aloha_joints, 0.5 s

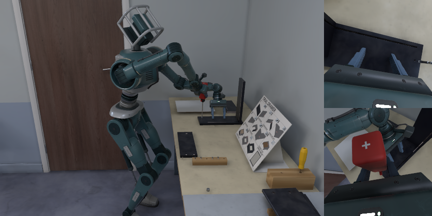R joints 118 -8 -133 97 8 -1 116, 407 192 200, 14 71 -69, 98 -21 -1, 42. L joints 27 37 -25 81 69 -76 124, 514 248 31, 19 -48 -86, -93 -37 0, 69. Torso joints 399. Base. Camera 795 -1628 829, -33 87 -36, 94 35 -1
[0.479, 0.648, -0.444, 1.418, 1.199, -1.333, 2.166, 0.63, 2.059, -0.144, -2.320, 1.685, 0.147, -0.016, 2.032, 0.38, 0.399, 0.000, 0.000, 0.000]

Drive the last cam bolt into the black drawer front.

[0.476, 0.628, -0.464, 1.372, 1.175, -1.313, 2.145, 0.63, 2.054, -0.136, -2.322, 1.678, 0.145, -0.004, 2.027, 0.29, 0.398, 0.000, 0.000, 0.000]
